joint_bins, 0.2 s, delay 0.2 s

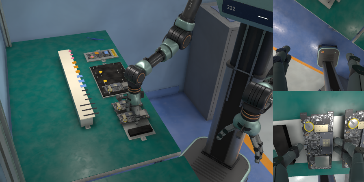R joints 13 7 71 7 -83 119, 481 -291 22, 0 0 -100, -52 -85 0, 74, tips 0 -46 146, 12 45 147, -12 45 147. L joints 21 -4 93 -4 -114 90, 514 217 202, 0 0 -100, 0 -100 0, 126, tips 0 75 145, 12 -74 147, -12 -74 147. Torso joints 904. Base. Camera 1325 376 1004, -62 -48 -61, -64 77 4

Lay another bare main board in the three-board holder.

128 128 128 128 128 128 120 128 129 128 128 125 128 128 125 128 128 128 128 128 128 128 255 128 128 128 128 128 128 128 128 128 128 128 128 128
